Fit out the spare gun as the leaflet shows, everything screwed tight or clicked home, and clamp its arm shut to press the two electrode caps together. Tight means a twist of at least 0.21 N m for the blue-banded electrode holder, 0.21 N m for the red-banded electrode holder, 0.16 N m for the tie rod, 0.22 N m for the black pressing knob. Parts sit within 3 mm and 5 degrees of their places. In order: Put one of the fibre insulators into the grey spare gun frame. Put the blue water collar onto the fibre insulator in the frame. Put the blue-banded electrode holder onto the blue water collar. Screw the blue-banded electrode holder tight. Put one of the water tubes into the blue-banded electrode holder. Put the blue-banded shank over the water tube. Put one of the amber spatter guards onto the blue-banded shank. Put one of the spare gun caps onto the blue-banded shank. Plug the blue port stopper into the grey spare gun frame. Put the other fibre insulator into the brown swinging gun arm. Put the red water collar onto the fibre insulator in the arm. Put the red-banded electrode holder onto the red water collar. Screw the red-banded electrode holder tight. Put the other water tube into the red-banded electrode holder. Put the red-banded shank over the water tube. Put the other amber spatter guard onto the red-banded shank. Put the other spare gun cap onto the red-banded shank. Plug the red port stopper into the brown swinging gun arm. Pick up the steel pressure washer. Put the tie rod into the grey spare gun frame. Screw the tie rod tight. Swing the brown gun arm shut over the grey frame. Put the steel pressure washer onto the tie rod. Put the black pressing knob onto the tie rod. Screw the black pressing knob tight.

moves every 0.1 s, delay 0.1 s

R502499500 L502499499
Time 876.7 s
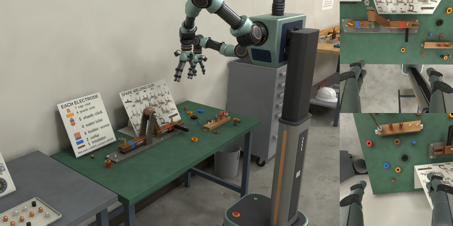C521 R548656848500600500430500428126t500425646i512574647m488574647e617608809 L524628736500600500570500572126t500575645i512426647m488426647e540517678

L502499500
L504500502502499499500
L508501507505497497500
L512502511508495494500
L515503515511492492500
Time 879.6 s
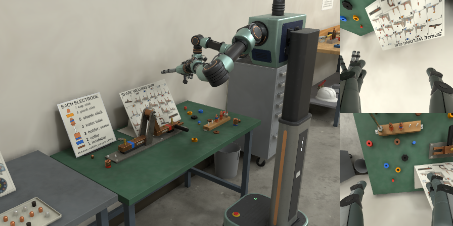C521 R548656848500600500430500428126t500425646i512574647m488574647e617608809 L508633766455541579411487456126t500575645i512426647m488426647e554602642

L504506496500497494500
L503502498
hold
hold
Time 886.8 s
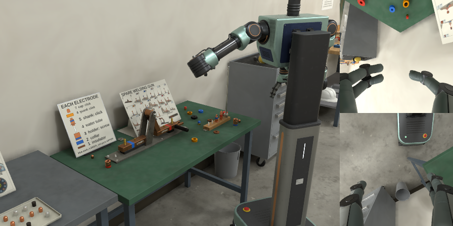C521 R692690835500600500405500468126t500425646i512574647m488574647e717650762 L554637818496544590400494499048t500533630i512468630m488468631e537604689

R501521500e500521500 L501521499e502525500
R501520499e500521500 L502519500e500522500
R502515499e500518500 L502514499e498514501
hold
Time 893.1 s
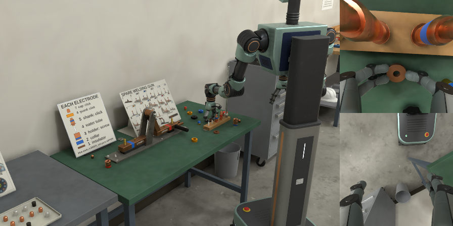C521 R692700835500600500405500468126t500425646i512574647m488574647e717659762 L570732823501600500434500425029t500525629i512478630m488479630e594652750

R504495481 L500490497t500490496
R506492469 L500482495500499500500t500491497i500507498m500507498
R507490462 L499477490500498500500t500493497i500506498m500506498
R507490464 L497474482500496500500
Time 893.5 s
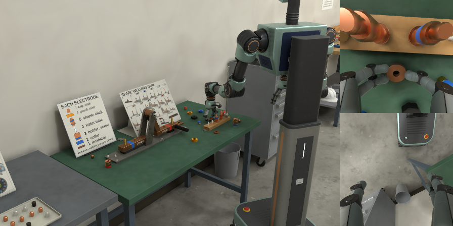C521 R693698826500600500405500468126t500425646i512574647m488574647e719658751 L570727822501600500435500424029t500524629i512478630m488479630e594653747

R506492472 L496471472500493500500
R503495483 L495468465500491500500t500492496i500507498m500507497
R502498493 L493466462499490500500t500490496i500508498m500508497
R501500498 L494468459499489500500i500508497
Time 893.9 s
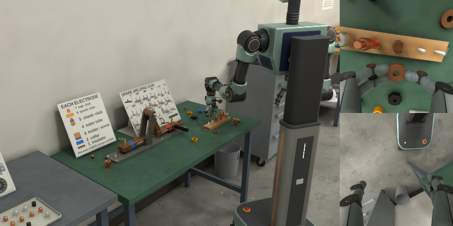C521 R695695816500600500405500468126t500425646i512574647m488574647e719658743 L568715810500600501443501418029t500524629i512478630m488479630e593657732

L496471457499488500500
L499481454500487500500t500490495m500508496
L503495451500486500500
L506507450499486499500
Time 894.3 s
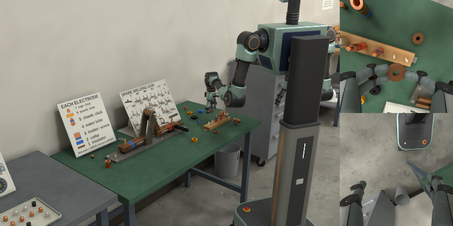C521 R695695816500600500405500468126t500425646i512574647m488574647e719658743 L567705791500600501459500409029t500524629i512478630m488479631e588657712

L508514452499486499500t500492496i500507497m500507497
L509516458500488500500t500493497i500506498m500506498
L508514467500491500500
L505509478500494500500
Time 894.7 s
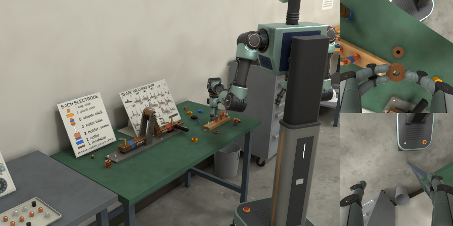C521 R695695816500600500405500468126t500425646i512574647m488574647e719658744 L570711773500600500476500403029t500524629i512478630m488479631e587653694

L502503491m500506497
hold
hold
hold
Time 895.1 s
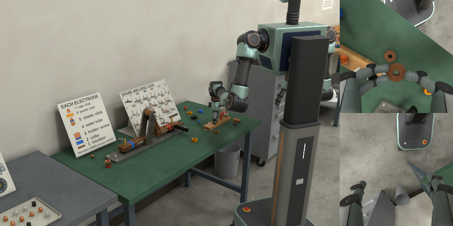C521 R695695816500600500405500468126t500425646i512574647m488574647e719658744 L570713769500600500480500402029t500524629i512478630m488479631e587652691

hold
B500505504
B500515511
B500526520
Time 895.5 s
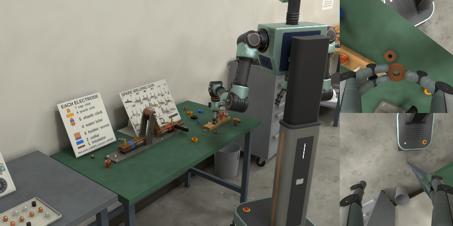C521 R694696816500600500405500468126t500425646i512574647m488574647e717658744 L569712768500600500481500402029t500524629i512478630m488479631e585652690

B500536528
B500545536
B500553542
B500560547
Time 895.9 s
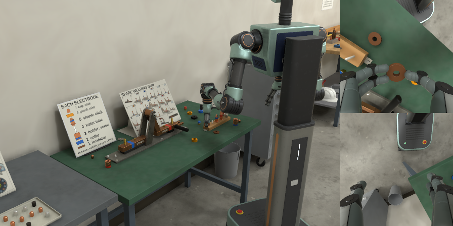C521 R670696813500600500409500459126t500425646i512574647m488574647e697658742 L550713754500600500489500401029t500524629i512478630m488479631e572652676

B499565551
B499568554
B498569555
B498570556
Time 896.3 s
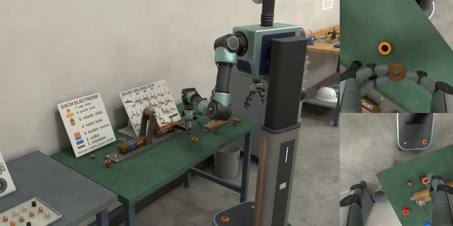C521 R630696803500600500416500446126t500425646i512574647m488574647e667658737 L520713726500600500504500400029t500524629i512478630m488479631e554652652

B499568555
B499566553
B499560548
B499554542
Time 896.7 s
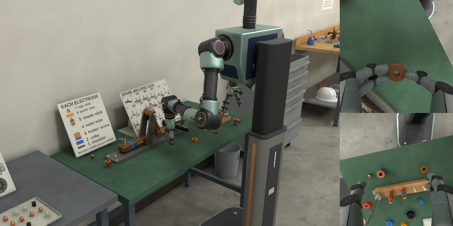C521 R591695786500600500425500433126t500425646i512574647m488574647e638658727 L495713693501600500520500402029t500524629i512478630m488479631e540652625

B500544535
B500536529
B500526521
B500515513
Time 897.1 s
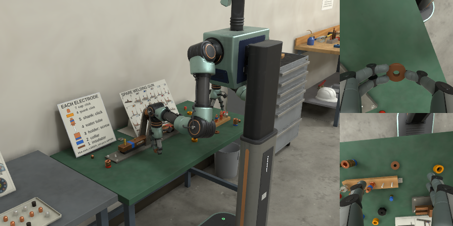C521 R568695772500600500432500426126t500425646i512574647m488574647e623658720 L481713670501600500530500405029t500524629i512478630m488479631e534652609

hold
hold
hold
hold
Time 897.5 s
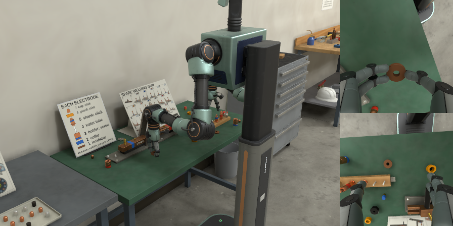C521 R565695770500600500433500425126t500425646i512574647m488574647e622658719 L480712667500600500531500405029t500524629i512478630m488479631e533652608

hold
L487497509500496500500
L475493520500491500500
L466490530500488500500
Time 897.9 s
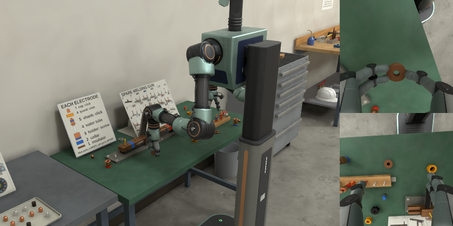C521 R565695770500600500433500425126t500425646i512574647m488574647e622658719 L477712669500600500535500406029t500524629i512478630m488479631e529654613

L463490533500486500500
L462489533500486500500
L461489533500486501500
L461489532500486501500
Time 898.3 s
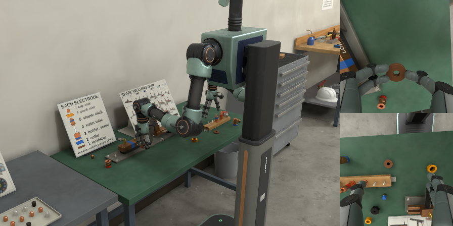C521 R565695770500600500433500425126t500425646i512574647m488574647e622658719 L461708683501600500553500415029t500524629i512478630m488479631e516656631

L463489531500486501500
L462489532500486500500t500491496i500507498m500507496
L463490531500487500500i500508497m500508496
L472497524500490501500t500490495
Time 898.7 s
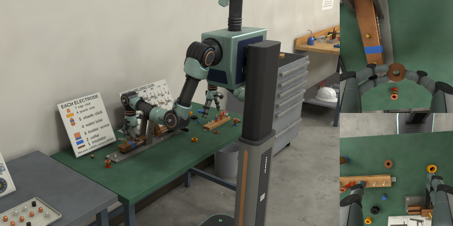C521 R565695770500600500433500425126t500425646i512574647m488574647e622658719 L444704697501600500569499428029t500524629i512478630m488479630e503652648

L483504515500493501500
L493504506
L498501501501499501500t500492496i500507498m500507497
L501500499t500493497i500505498m500506497
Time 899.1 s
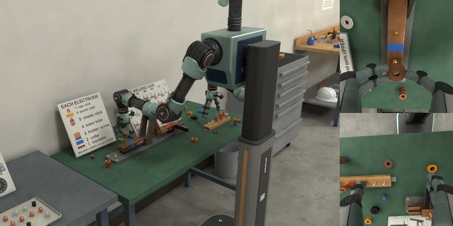C521 R565695770500600500433500425126t500425646i512574647m488574647e622658719 L437705703501600499575499434029t500524629i512478630m488479630e499650653

hold
L501499500
hold
hold
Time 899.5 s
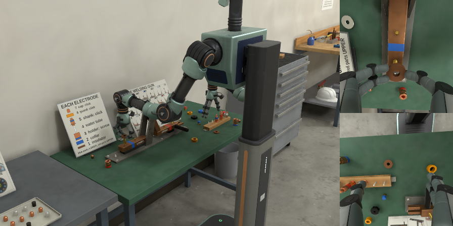C521 R565695770500600500433500425126t500425646i512574647m488574647e622658719 L437705703500600500575500434029t500524629i512478630m488479630e499650653

hold
hold
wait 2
L501504501
L501508502499501501500
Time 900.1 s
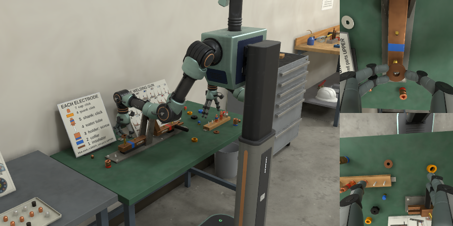C521 R565695770500600500433500425126t500425646i512574647m488574647e622658719 L437706703500600500575500434029t500524629i512478630m488479630e499650653

L501509502
L501507501
L500504500
hold
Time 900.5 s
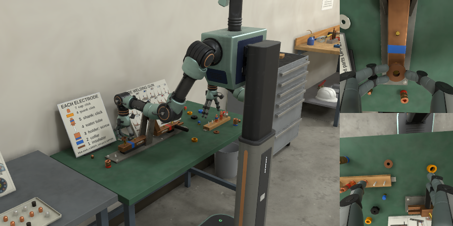C521 R565695770500600500433500425126t500425646i512574647m488574647e622658719 L437709704499600499574500433029t500524629i512478630m488479630e500650654

hold
hold
L501506499
L501513499
L501515499
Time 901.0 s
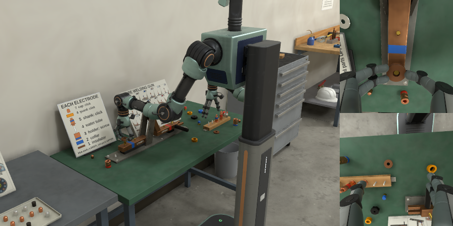C521 R565695770500600500433500425126t500425646i512574647m488574647e622658719 L437711703499600499575500433029t500524629i512478630m488479630e500650655

L501513500
L501510500
L501507500
hold
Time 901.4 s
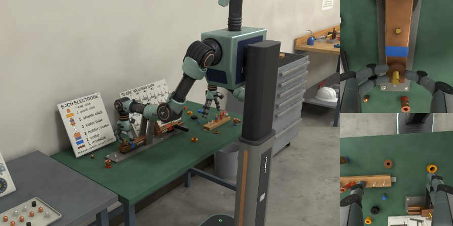C521 R565695770500600500433500425126t500425646i512574647m488574647e622658719 L437717704499600499575500433029t500524629i512478630m488479630e500650655

L501500499
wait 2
Lt500495498i500504499m500505498
Lt500498499i500502499m500502499
Lt500501500i500499500m500499500
Lt500502500i500498500m500498500
Lt500503500i500496500m500496500
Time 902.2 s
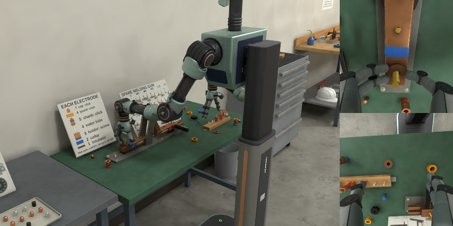C521 R565695770500600500433500425126t500425646i512574647m488574647e622658719 L437717703499600499574500433031t500525629i512477630m488478630e500650655

Lt500505500i500495500m500495500
Lt500508500i500490500m500491500
Li500490500m500491500
Lt500504500i500491501m500492500
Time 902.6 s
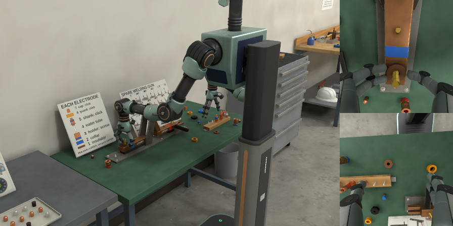C521 R565695770500600500433500425126t500425646i512574647m488574647e622658719 L437718703499600499575500433043t500531629i512471630m488472630e500650655

Lt500501500i500498500m500496500
L501497500i500501500m500499500
L502486499m500501500
L504475497i500502500
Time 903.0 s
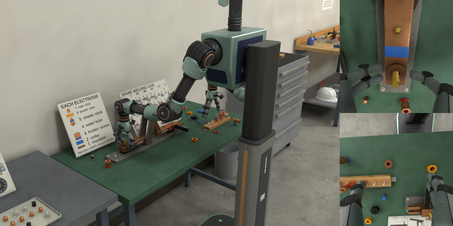C521 R565695770500600500433500425126t500425646i512574647m488574647e622658719 L438717703499600499575500433050t500534629i512466630m488467630e500650655

L510471491
L519474483
L529484475
L536494469
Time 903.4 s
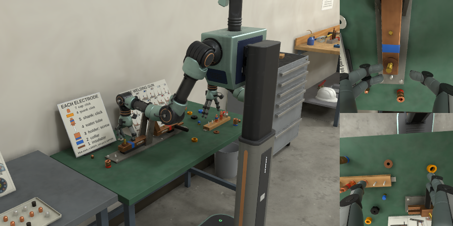C521 R565695770500600500433500425126t500425646i512574647m488574647e622658719 L443706699499600499574500433049t500533629i512468630m488468630e506654646

L540500465
L540502465
L540503465
L539503466
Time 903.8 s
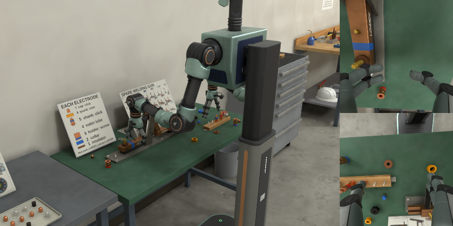C521 R565695770500600500433500425126t500425646i512574647m488574647e622658719 L459706684499600499574501433049t500533629i512468630m488468630e519656628

L540503466
L539503466500500499500
L540503465
L540503465
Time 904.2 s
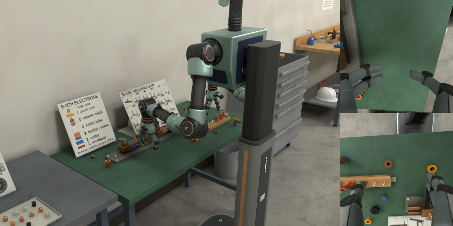C521 R565695770500600500433500425126t500425646i512574647m488574647e622658719 L476708670499600499574500433049t500533629i512468630m488468630e530652609

L541504466
L540505466
L539506467
L538508467501500499500
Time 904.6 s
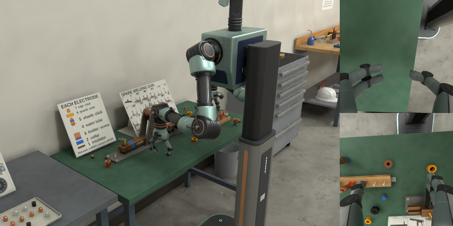C521 R565695770500600500433500425126t500425646i512574647m488574647e622658719 L492710655500600499574500433049t500533629i512468630m488468630e541641590

L531507474
L523505481
L512503490
L504501497
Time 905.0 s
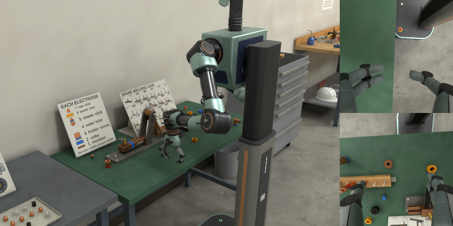C521 R565695770500600500433500425126t500425646i512574647m488574647e622658719 L504712645500600500574500433049t500533629i512468630m488468630e546632581

hold
hold
hold
hold
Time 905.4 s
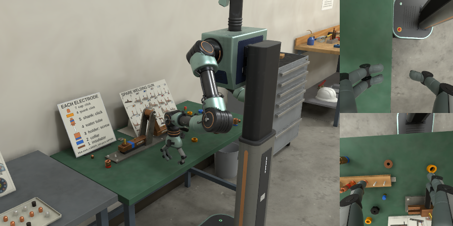C521 R565695770500600500433500425126t500425646i512574647m488574647e622658719 L504713645500600500574500433049t500533629i512468630m488468630e546632581

L500500500
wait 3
Lt500501502i500498502m500498502
Lt500509510i500489510m500489510
Lt500523516i500474516m500474516
Lt500536514i500469514m500469514
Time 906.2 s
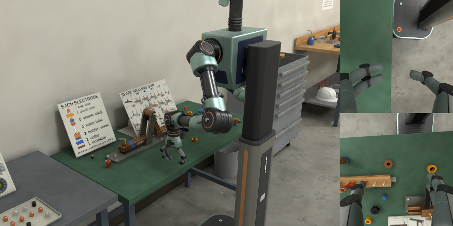C521 R565695770500600500433500425126t500425646i512574647m488574647e622658719 L504713645500600500574500433060t500538635i512462636m488462636e546632581

Lt500528508i500474508m500473508
Lt500519501i500486502
Lt500509499i500490500m500490500
Lm500495499
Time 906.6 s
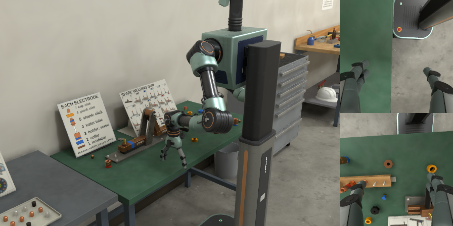C521 R565695770500600500433500425126t500425646i512574647m488574647e622658719 L504713645500600500574500433126t500573646i512430647m488429648e546632581

Li500496499
B501498498
B502491490
B504482480
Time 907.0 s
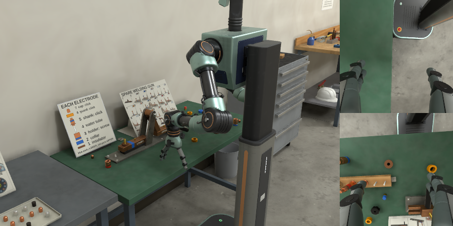C521 R566695771500600500433500426126t500425646i512574647m488574647e623658720 L504713646501600501574500432126t500575646i512426647m488426647e546632583

B507472469
B509463458
B510455449
B511448441
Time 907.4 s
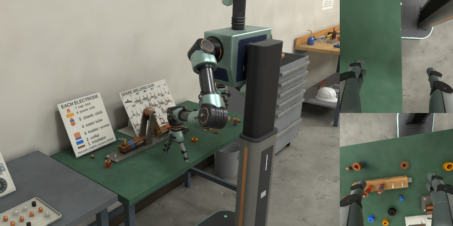C521 R586695786500600500424500434126t500425646i512574647m488574647e636658729 L510713670501600500565500424126t500575646i512426646m488426647e544632601

B513442434
B513438429
B513435426
B513432423
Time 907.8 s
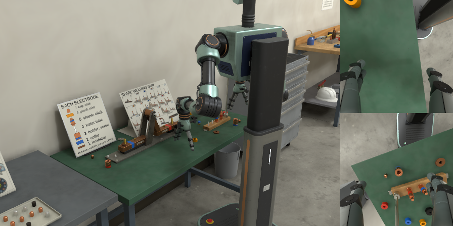C521 R623696807500600500413500451126t500425646i512574647m488574647e660658739 L524713708501600500549500413126t500575646i512426646m488426647e544632634

B514430421
B514432422
B514433423
B513438430
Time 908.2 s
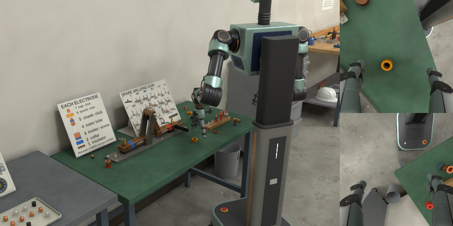C521 R669696820500600500404500473126t500425646i512574647m488574647e689658746 L551713746500600500527500404126t500575646i512426646m488426647e552632670

B512442435
B511449441
B510456449
B508464459
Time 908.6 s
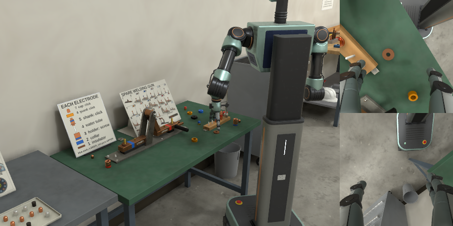C521 R706696822500600500401500490126t500425646i512574647m488574647e713658746 L577713771500600500510500400126t500575646i512426646m488426647e564632695

B506473470
B504482479
B502492490
hold
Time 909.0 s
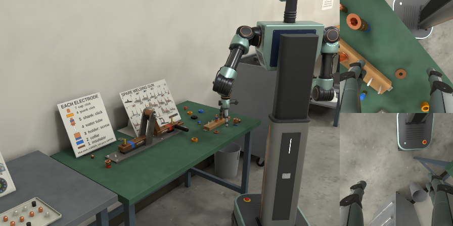C521 R720696821500600500400500497126t500425646i512574647m488574647e722658745 L588712779500600500503500400126t500575646i512426646m488426647e570632704

hold
hold
hold
hold
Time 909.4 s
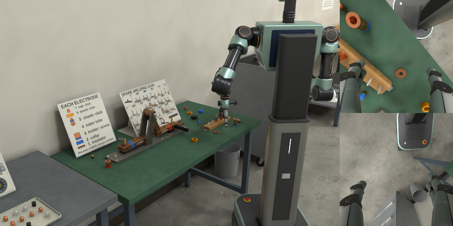C521 R719695821500600500400500496126t500425646i512574647m488574647e721658745 L586713778501600500503500400126t500575646i512426646m488426647e570632704

hold
hold
hold
L496486508t500497500i500503500m500503500
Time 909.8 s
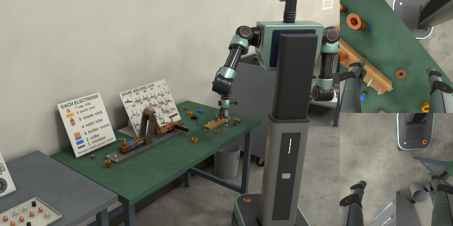C521 R719695821500600500400500496126t500425646i512574647m488574647e721658745 L587713778500600500503500400126t500575646i512426646m488426647e570632704

L492474518t500489500i500511500m500511500
L486476533t500488500i500512500m500512500
L482487544500499500500t500490500i500511500m500511500
L479491550t500492500i500511500m500511500
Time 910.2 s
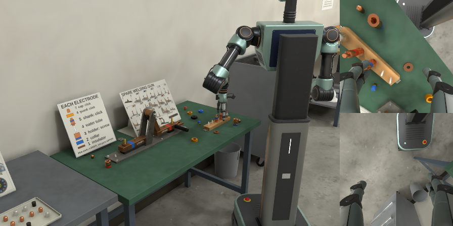C521 R719695821500600500400500496126t500425646i512574647m488574647e721658745 L581704791500600500504500400108t500563646i512438647m488438647e557633717

L479492550t500494500i500511500m500511500
L479494551t500495500i500511500m500511500
L481497550500499500500t500494500i500511500m500511500
L483501550t500493499i500511500m500511500
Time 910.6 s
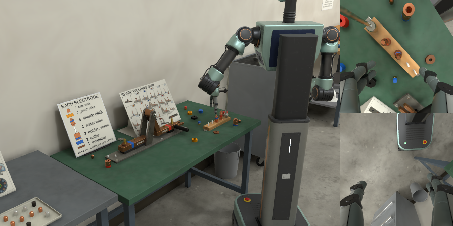C521 R719695821500600500400500496126t500425646i512574647m488574647e721658745 L572702813501600499505499400089t500557646i512451647m488451647e556641735

L483504551t500492499i500512500m500511500
L484507551t500492500i500512500m500511500
L485510550501499501500t500491500i500505500m500505500
L486513549t500491500i500505500m500505500
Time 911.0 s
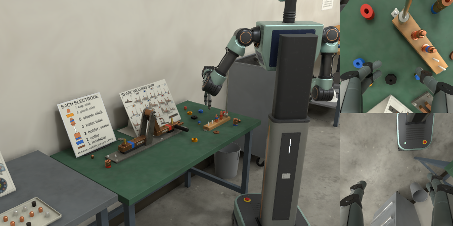C521 R719695821500600500400500496126t500425646i512574647m488574647e721658745 L565706835501600499506499400067t500547646i512463647m488462647e564649755

L487515550t500491500m500504500
L487516549t500495500
L487517548t500496499i500505499m500505499
L491518536t500497500i500501500m500501500
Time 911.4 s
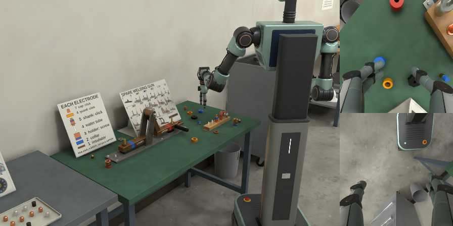C521 R719695821500600500400500496126t500425646i512574647m488574647e721658744 L560713856501600499506499400056t500539646i512466647m488466647e572648778

L494517523501499501500t500495499i500504499m500503499
L497511509t500489499i500507499m500507499
Lt500498500i500499500m500499500
L500500498
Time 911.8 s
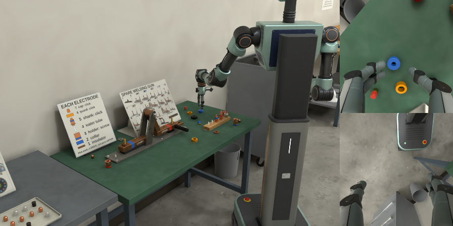C521 R719695821500600500400500496126t500425646i512574647m488574647e721658744 L558718862501600500507500400043t500531645i512471646m488471646e575646786

hold
L500501500
L500507502500501500500
L499513504
